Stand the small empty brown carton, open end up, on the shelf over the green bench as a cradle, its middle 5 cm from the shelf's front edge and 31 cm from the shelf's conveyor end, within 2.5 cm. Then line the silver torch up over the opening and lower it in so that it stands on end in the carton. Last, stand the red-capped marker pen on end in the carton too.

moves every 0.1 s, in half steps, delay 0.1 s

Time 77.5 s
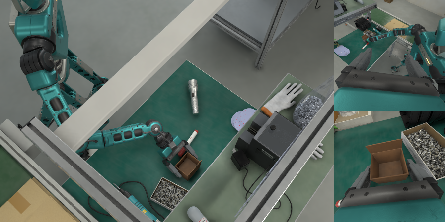C564 R521871369562557446434500424094e417826381 L463738511485553416402503519094e439766592

hold
R500500500500500500497
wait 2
R500500500500500500497
hold
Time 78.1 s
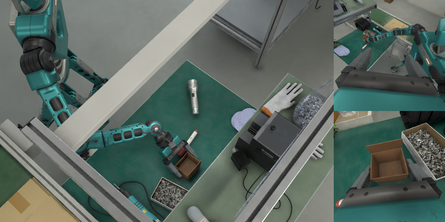C564 R521871369562557446435500424091e417826381 L463738511485552416402503519094e439766592

R500500500500500500497
hold
R500500500500500500497
hold
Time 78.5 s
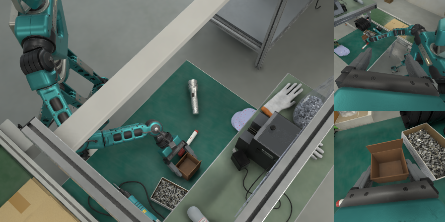C564 R521871369562557446435500424085e417826381 L463738511485552416402503519094e439766592

hold
R500494500
R500476500
R502454499
R500432496
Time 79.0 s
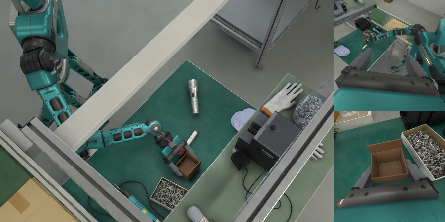C564 R521869369562557446435500424084e417825380 L463738511485552416402503519094e439766592

R499418491
R498410485
R496404479
R496400474
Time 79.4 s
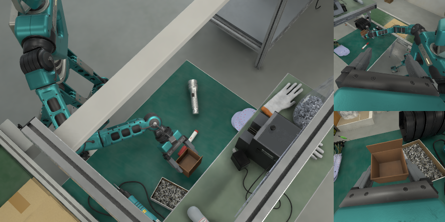C564 R521852367562557446435500424084e416818375 L463738511485552416402503519094e439766592

R495400473
R495400473
R496400472
R496400472
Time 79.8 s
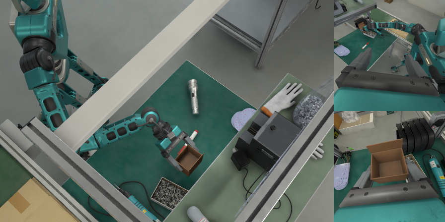C564 R520832362562557446435500424084e416808369 L463738511485552416402503519094e439766592

R495400473e509470492
R495402473
R496402472
R495400470
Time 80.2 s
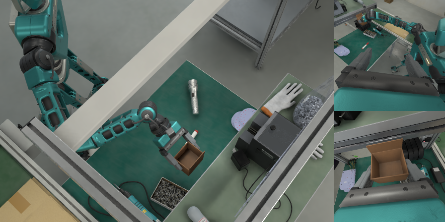C564 R519807356562558447435500424084e418801366 L463738511485552416402503519094e439766592

R495400473
R496408474
R496418479
R497440483
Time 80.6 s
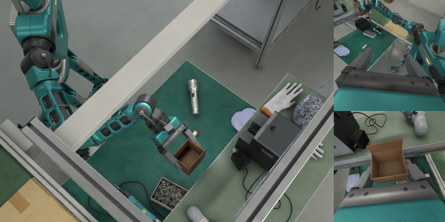C564 R517785349562558447435500424084e423794367 L462738511485552416402503519094e439766592

R498460489
R500482496
hold
hold
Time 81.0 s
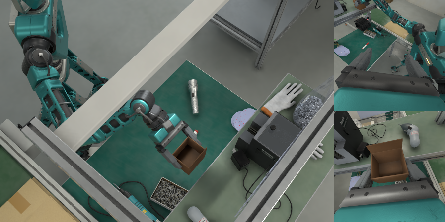C564 R517775347562558446435500424084e426790368 L463738511485552416402503519094e439766592

R517502485
R535504469
R551508456
R562510449
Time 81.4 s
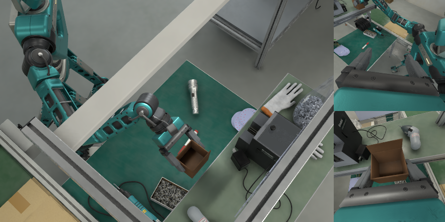C564 R521776343562558446434500424084e429790369 L462738511485552416402503519094e439766592

R565510445
R560512448
R545520462
R527526479
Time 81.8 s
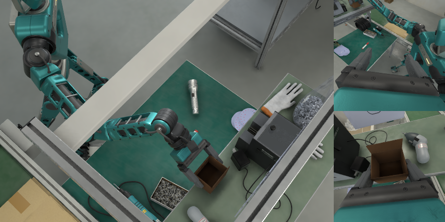C564 R534778332562558447434500424084e439785377 L463738511485553416402503519094e439766592

R512526490
R505522497
R499512498
R499504498
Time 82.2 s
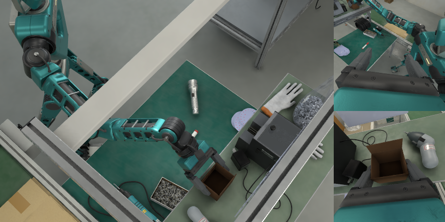C564 R538784329562557446435500424084e441785378 L463738511485553416402503519094e439766592

hold
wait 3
R501500502500498500510
hold
hold
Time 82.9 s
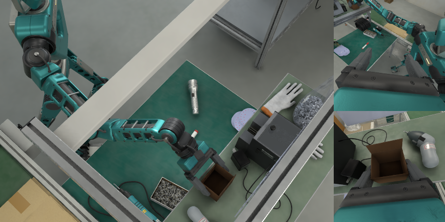C564 R538784329562557446435500424084e441786378 L462738511485552416402503519094e439766592

hold
hold
hold
R492494505
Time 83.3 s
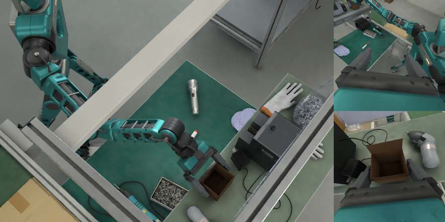C564 R538784329562557447435500424094e441786378 L463738511485552416402503519094e439766592

R480484517
R468470527
R457460537
R449454544
